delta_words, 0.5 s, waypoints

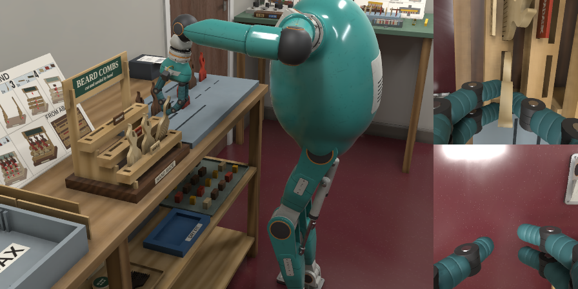R 470 1094 2164, -1 100 2, -38 2 -92, 21, tips 0 -20 146, 12 18 146, -12 18 146. L -141 554 1410, -25 97 2, -90 -24 37, 2, tips 0 10 145, 12 -9 146, -12 -10 146. Base. Camera 1586, 0 43 90, 100 1 0

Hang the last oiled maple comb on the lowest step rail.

R right 0 open 1t500500500i500500500m500500500 L right 3 down 7 near 1 ccw 1 tipleft 1 close 2t500478488i500517492m500516493
